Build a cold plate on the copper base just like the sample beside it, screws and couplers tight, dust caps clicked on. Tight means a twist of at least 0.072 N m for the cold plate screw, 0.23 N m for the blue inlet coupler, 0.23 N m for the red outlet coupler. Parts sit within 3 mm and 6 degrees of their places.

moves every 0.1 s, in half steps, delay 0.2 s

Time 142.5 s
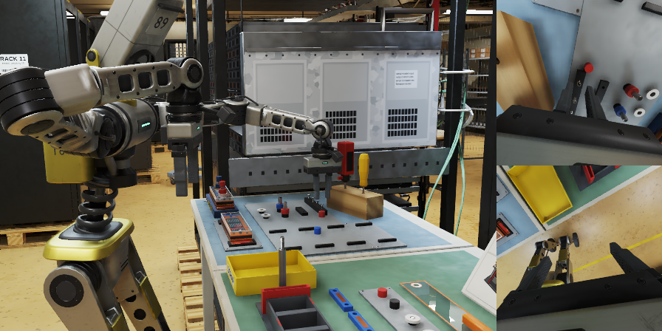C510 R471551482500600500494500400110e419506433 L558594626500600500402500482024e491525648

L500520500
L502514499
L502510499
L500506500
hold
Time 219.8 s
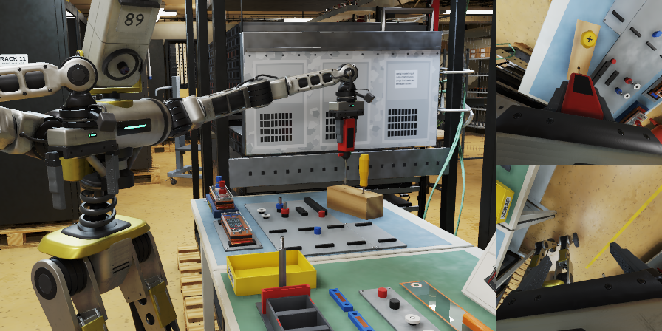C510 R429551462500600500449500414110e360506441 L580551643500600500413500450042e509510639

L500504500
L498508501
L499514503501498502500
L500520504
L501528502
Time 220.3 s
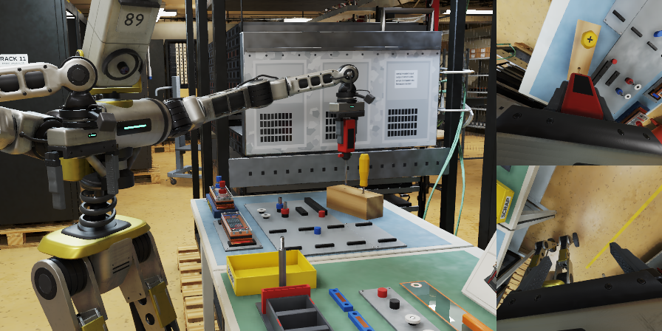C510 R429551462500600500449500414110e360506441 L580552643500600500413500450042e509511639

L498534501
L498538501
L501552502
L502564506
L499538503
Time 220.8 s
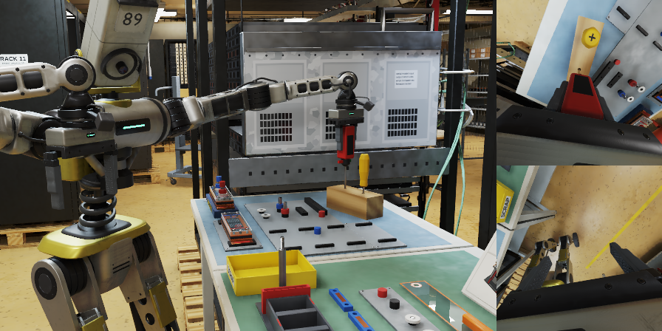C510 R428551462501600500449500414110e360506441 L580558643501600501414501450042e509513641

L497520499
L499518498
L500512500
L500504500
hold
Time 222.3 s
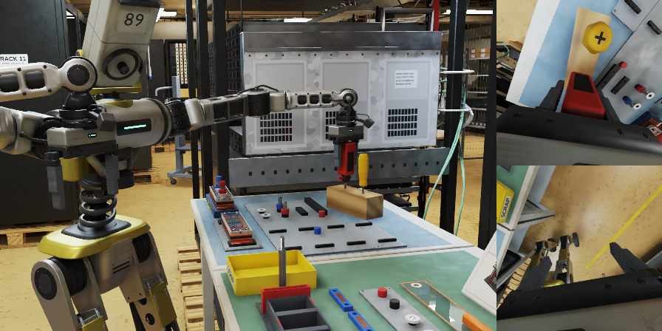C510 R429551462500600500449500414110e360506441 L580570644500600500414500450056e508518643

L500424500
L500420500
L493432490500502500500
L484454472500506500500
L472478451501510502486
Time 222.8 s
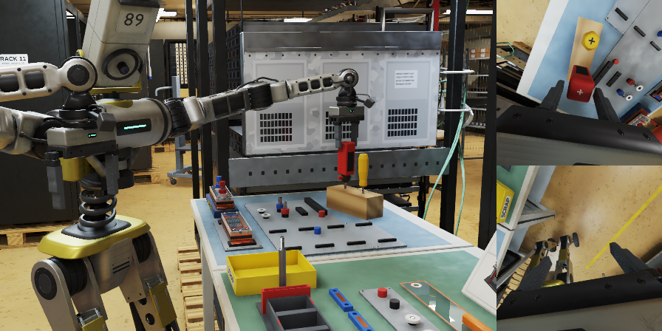C510 R429551462500600500449500414110e360506441 L580553644500600500414500450056e510511639

L458496429500514500500
L448516409500518500500
L440546395500520500500e478518536
L436576386498522501500
L431598381499522503500
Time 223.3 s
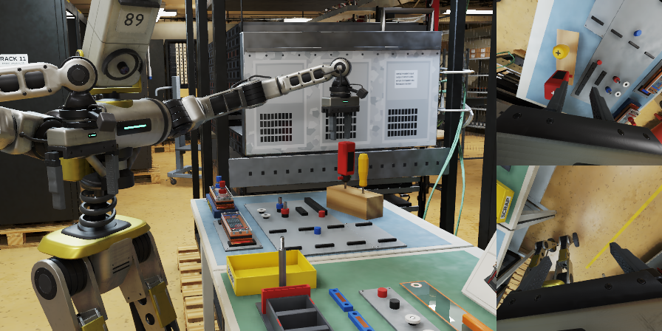C510 R429551462500600500449500414110e360506441 L571548628500600501409501460042e504511647

L435610389499522503500
L444612406496518502500
L456602429496514502500
L474576459498508501500
L490548482
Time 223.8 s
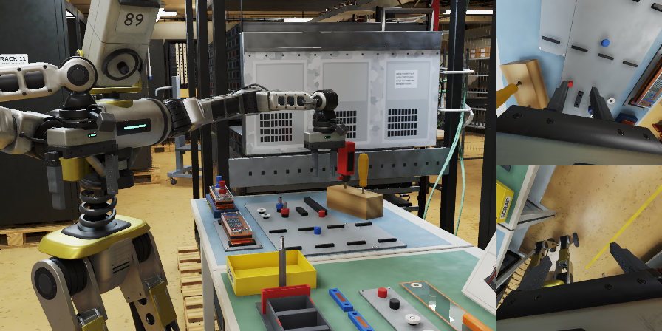C510 R429551462500600500449500414110e360506441 L554573599500600501402500478042e503517650

L498522494
hold
L500502500
hold
hold
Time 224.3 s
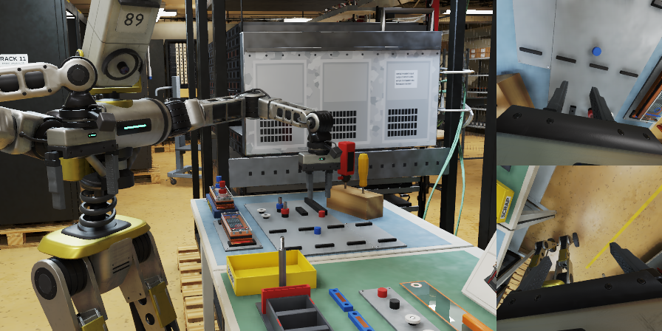C510 R429551462500600500449500414110e360506441 L551585593500600500402500482042e505520648

hold
B500500505
B500500516
B500500530
L499500503 B500500543
R503500501 B500500554
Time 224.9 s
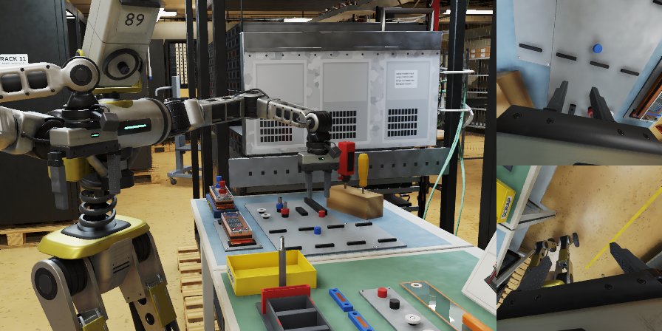C510 R431551463500600500451500413110e363506440 L550585596500600500402500480042e503520650

L499500503 B500500563
B500500569
B500500572
B500500572
B500500569
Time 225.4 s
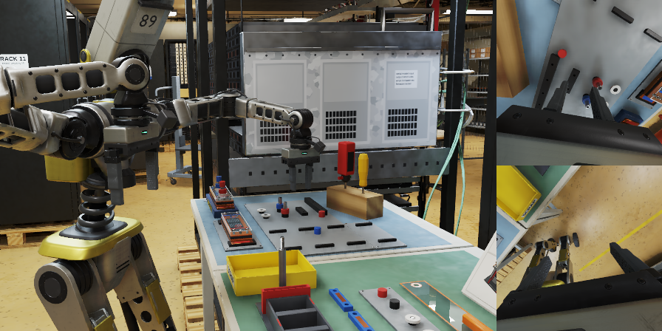C510 R451551470500600500471500404110e390505433 L539585626500600500409500459042e482520669

B500500564
B500500556
B500500546
B500500534
L502500499 B500500520
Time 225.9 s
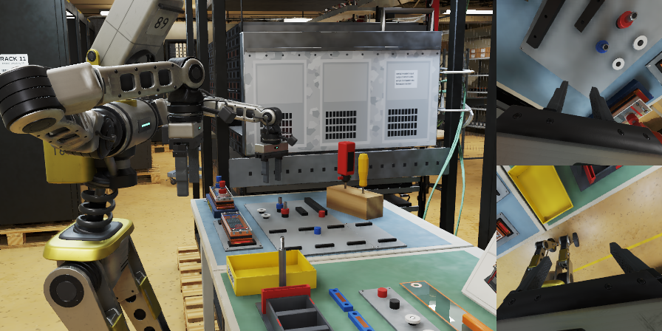C510 R473551484500600500496500400110e422505433 L518585657500600500422500438042e452520684

R499500498
L503500497
hold
L500500500
hold
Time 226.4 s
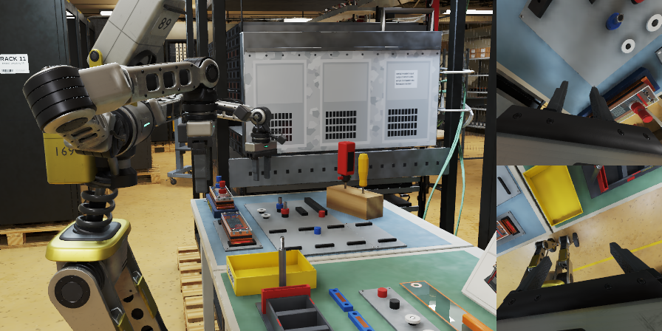C510 R478551488500600500503500400110e431506434 L512585664500600500426500432042e444520686

hold
hold
L501500482500504500500
L502502460500508500500
L503506427500512500500
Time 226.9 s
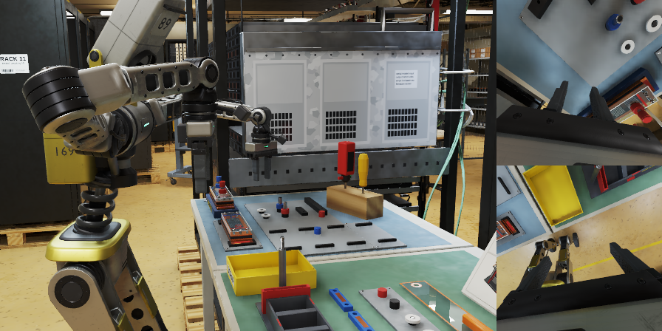C510 R478551488500600500503500400110e431506434 L512585664500600500426500433042e444520686

L502512399500518500500
L502524384500520500500
L504532378500520500500e568494462
L503536381500522500500e573496453
L503534390500520500500e568502451
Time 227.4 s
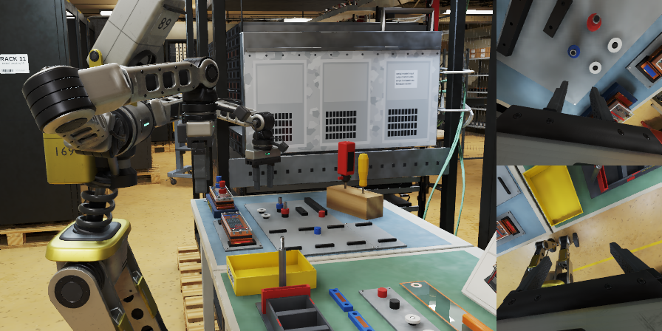C510 R478551488500600500503500400110e431506434 L512589639500600501417500444042e454519682

L501528417498514501500e552502458
L501518447497510499500e530504474
L501508478
L499502494
hold
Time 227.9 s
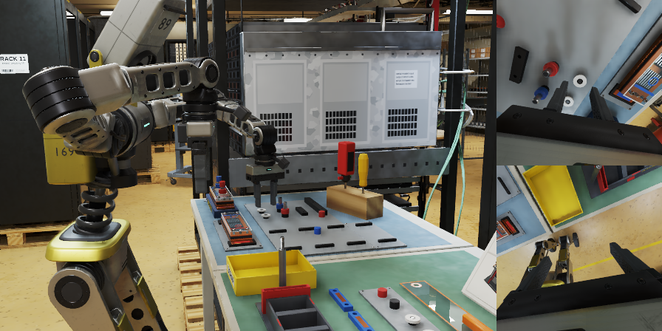C510 R478551488500600500503500400110e431506434 L513596616500600500410500457042e470519670

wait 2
L501508502
L501518502
L501524502
L501524502
L500522500
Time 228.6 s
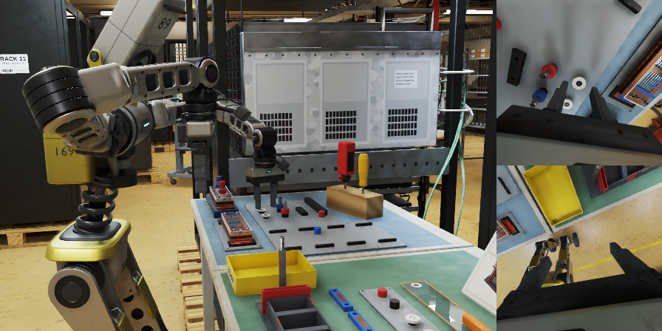C510 R478551488500600500503500400110e431506434 L513598616500600500410500457042e470520670

L500518500
L500510500
L500506500500500500460
L500502500500500500460
L500500500500500500474
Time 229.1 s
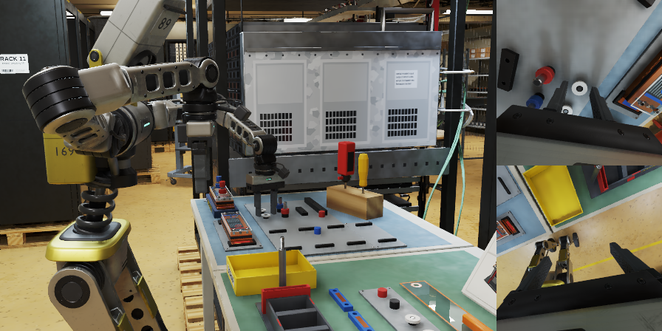C510 R478551488500600500503500400110e431506434 L513603616500600500410500457042e471523669

hold
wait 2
L500484500
L499466498
L493454483500502500500
L482452464501506502500
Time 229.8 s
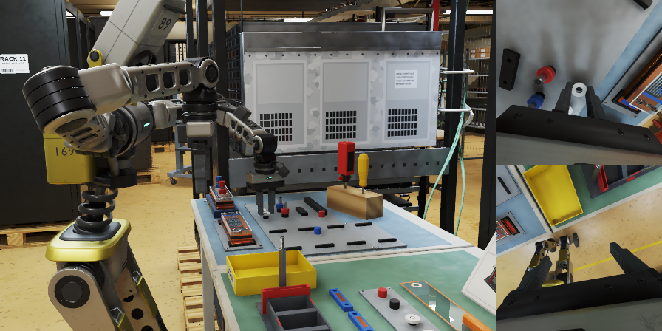C510 R478551488500600500503500400110e431506434 L513601616500600500410500457026e471522669

L469466433501512502500
L459486405500516500500e539486455
L451496391500518500500e549488437
L448500385500518500500e553492425
L449500387498518501500e549496418
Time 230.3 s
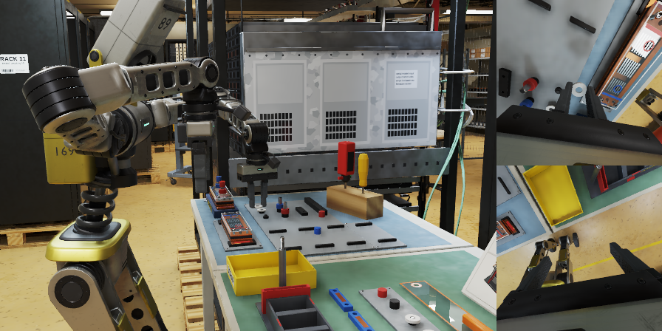C510 R478551488500600500503500400110e431506434 L505593599500600501406500466026e476517664

L452500394498518501500
L464500422498514501500
L477500451498508501500
L489500479
hold
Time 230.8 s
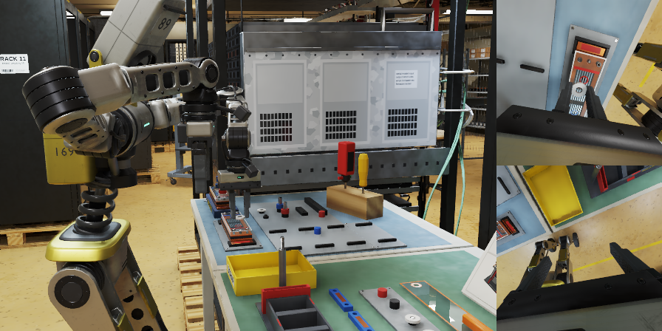C510 R478551488500600500503500400110e431506434 L493593573500600500402500481026e488516643

L500500500
hold
hold
L502508499
L503514497502500499500
L503516497
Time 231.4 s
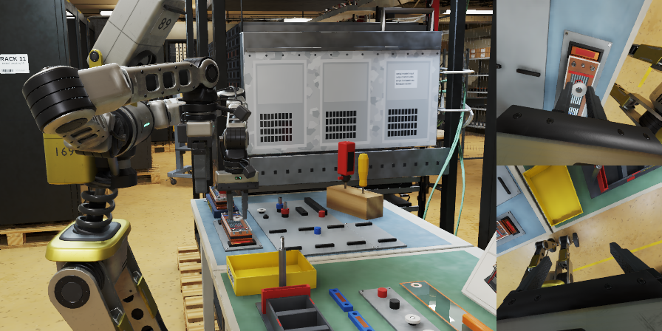C510 R478551488500600500503500400110e431506434 L492593571500600500402500481026e489517640

L501516497
L500514500
L500510500
hold
hold
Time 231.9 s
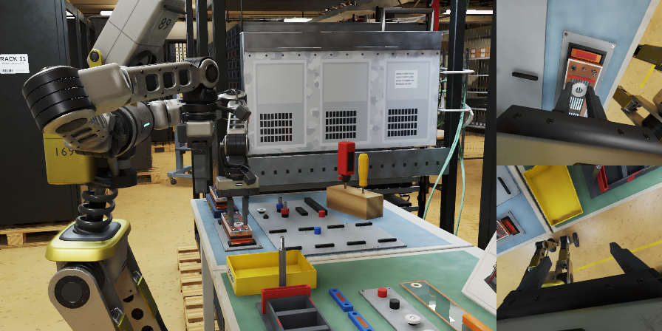C510 R478551488500600500503500400110e431506434 L493597571500600500402500481026e489519639

L500502500499500498514
L500502500499500498512
hold
hold
hold
hold
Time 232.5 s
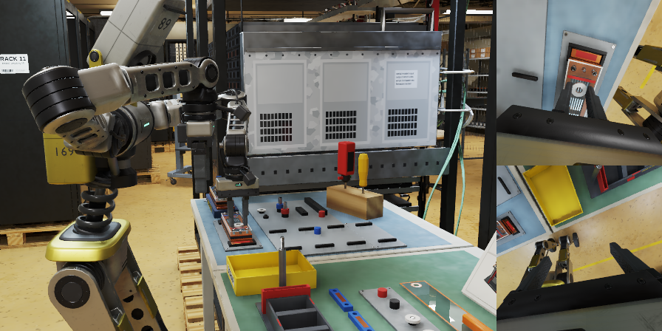C510 R478551488500600500503500400110e431506434 L493597570501600500402501481026e489519639

L500498500
L500488500
L502480504
L505484517
L511494536500500500504
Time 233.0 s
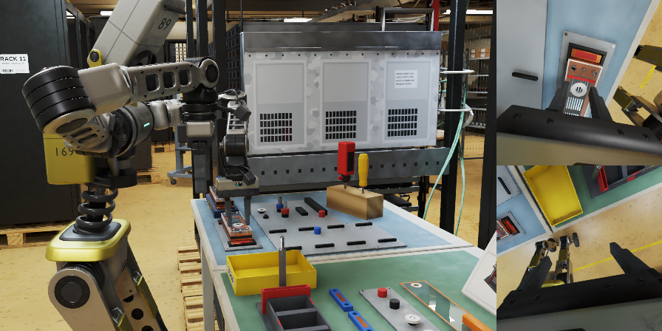C510 R478551488500600500503500400110e431506434 L493597571501600500402501481038e489519639

L520498567
L529500597
L534500618e445494594
L535500626
L536500628
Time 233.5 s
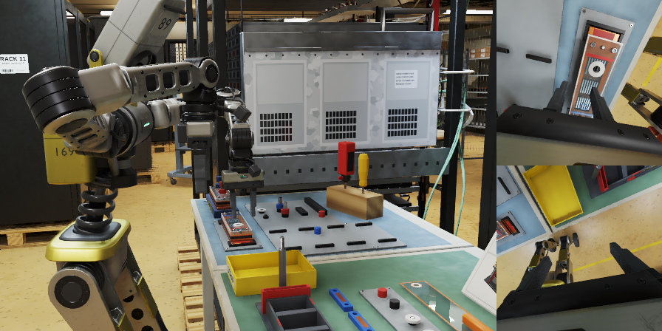C510 R478551488500600500503500400110e431506434 L497594585501600500402501481042e483518653

L538500628
L535500622
L531502607e448504542
L522508576e470500522
L515512546e485504511
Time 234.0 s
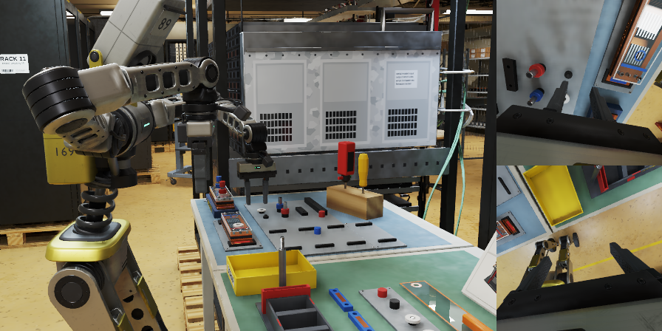C510 R478551488500600500503500400110e431506434 L507594620501600500402500481042e464519675

L509508520
hold
L500500500
hold
hold
L497510499501502502500
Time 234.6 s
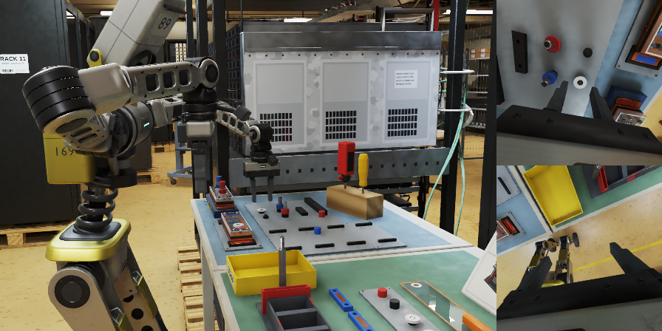C510 R478551488500600500503500400110e431506434 L511596631501600500402501481042e460520678

L497518499
L497524499
L498526501
L498524501
L500518500
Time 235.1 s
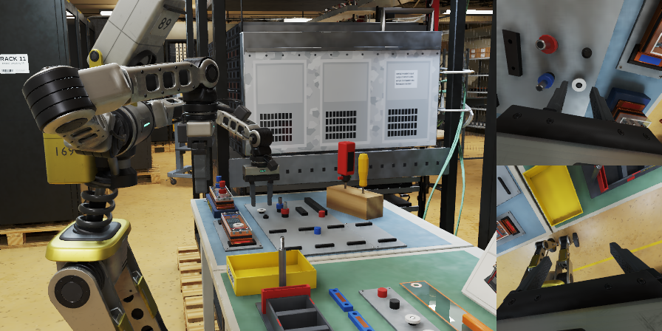C510 R478551488500600500503500400110e431506434 L510600631500600500402500482042e461521678

L500510500
L500506500500500500460
L500504500500500500460
L500502500500500500472
hold
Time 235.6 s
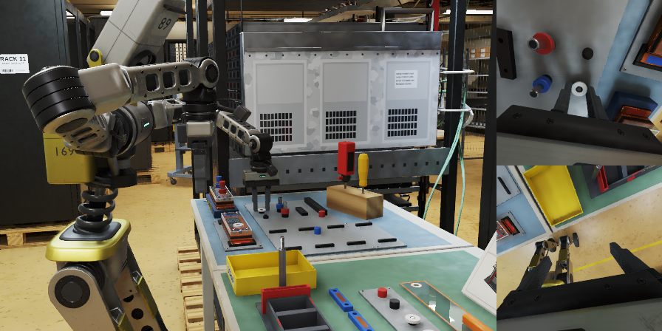C510 R478551488500600500503500400110e431506434 L510604631500600500402500482028e461522677

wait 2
L500486500
L499468498
L492454486
L483452470
L469466444
L454486419e529484477
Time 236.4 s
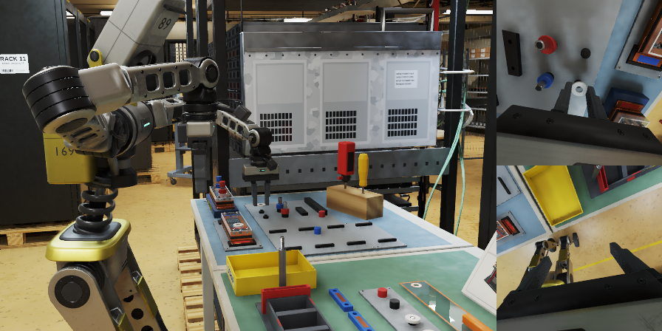C510 R478551488500600500503500400110e431506434 L509598630500600500402500482028e460521678

L447496407e537486471
L443498403e546490460
L444500405e551492452
L449502411
L462502432
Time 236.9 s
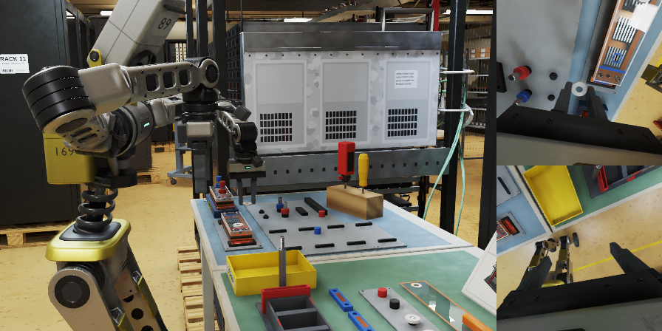C510 R478551488500600500503500400110e431506434 L497593609500600501402500482028e468517671

L477500456
L489500479
L496500495
hold
hold
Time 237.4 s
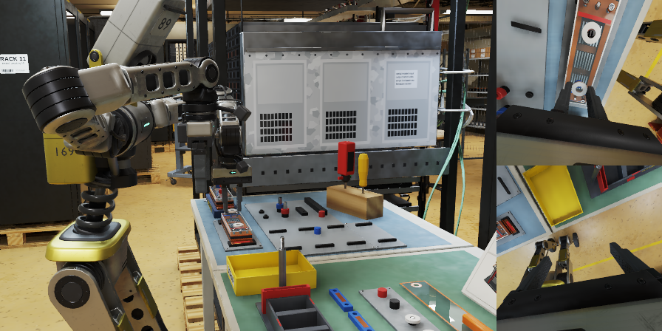C510 R478551488500600500503500400110e431506434 L488593593500600501402500482028e478516661

hold
L504506500
L504512500
L503516501
L503516501499500498500
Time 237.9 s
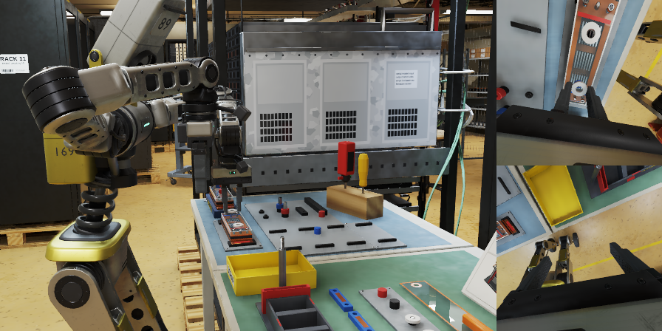C510 R478551488500600500503500400110e431506434 L488594593500600500402500482028e478517661

L500512500
L500508500
hold
hold
hold
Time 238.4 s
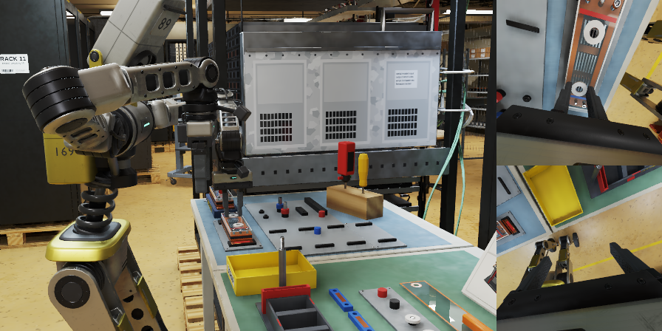C510 R478551488500600500503500400110e431506434 L489597593500600500402500482028e478519661

L500500500500500500515
L500500500500500500510
hold
hold
L500494500
L500480500
